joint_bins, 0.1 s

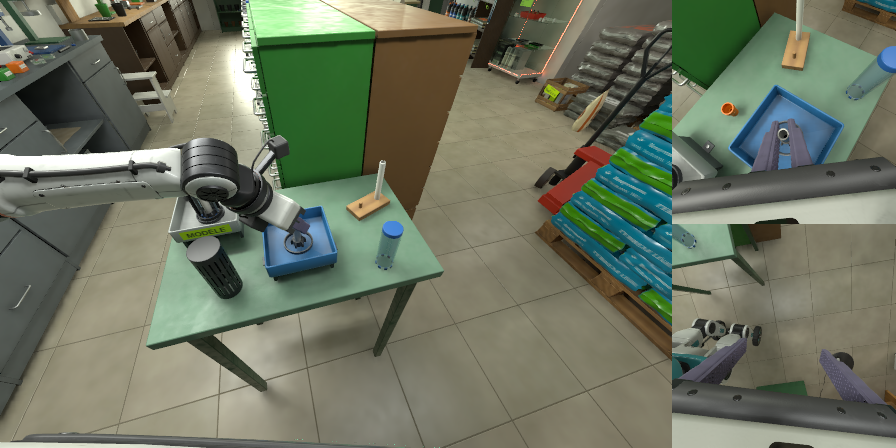R joints 45 116 -23 123 -60 100 -159, 249 -435 1111, 0 0 -100, 0 -100 0, 128. L joints 88 45 -95 117 64 -63 47, 501 98 946, 43 -26 -86, -52 -85 0, 15. Torso joints 377. Base. Camera 146 3 1345, 67 3 -74, 4 -100 0

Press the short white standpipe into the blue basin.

129 129 127 128 128 128 128 255 130 128 129 129 130 126 128 0 128 128 128 128
